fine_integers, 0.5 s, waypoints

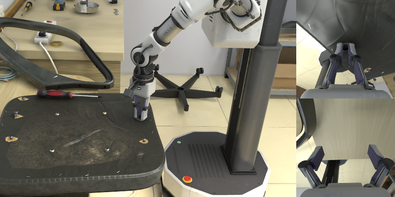R 680 -248 239, 0 0 -100, 0 -100 0, 96. L 438 465 95, 1 0 -100, 83 -55 1, 12. Camera 516 1561 767, -8 -87 -49, -100 6 5
67959,-24754,23927,31387,-16,-35,9600,43762,46545,9517,27623,14790,106,1197

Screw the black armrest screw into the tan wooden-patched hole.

67953,-24769,23929,31398,-16,-15,9600,43714,46541,9491,31173,-3162,3,805
